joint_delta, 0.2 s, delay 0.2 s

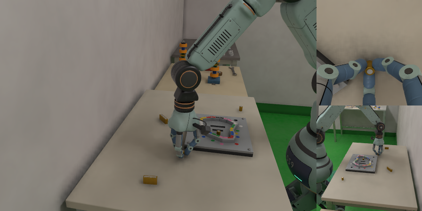R joints -5 25 105 -1 41 1, 459 42 20, 0 0 -100, 100 8 0, 10, tips 0 -13 146, 12 7 147, -11 6 146. Torso joints 231. Base. Camera 574 731 484, -5 -91 -40, -100 5 0

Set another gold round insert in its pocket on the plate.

R500497499500504500490t500512494i485491490m515492491 B500500500
